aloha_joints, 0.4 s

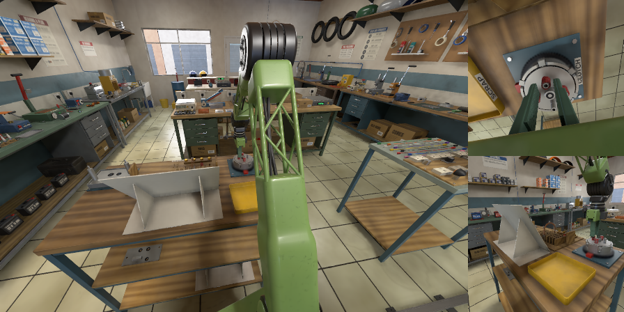R joints 14 31 104 0 45 -91, 789 -180 95, 0 0 -100, 98 -22 1, 27. Torso joints 540. Base. Head -22 32. Camera 23 162 623, 78 -31 -54, -37 -93 0
[0.241, 0.536, 1.823, -0.001, 0.777, -1.592, 0.26, 0.540, 0.000, 0.000, 0.000, -0.381, 0.565]

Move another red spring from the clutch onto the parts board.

[0.241, 0.552, 1.838, -0.002, 0.747, -1.592, 0.26, 0.540, 0.000, 0.000, 0.000, -0.381, 0.565]
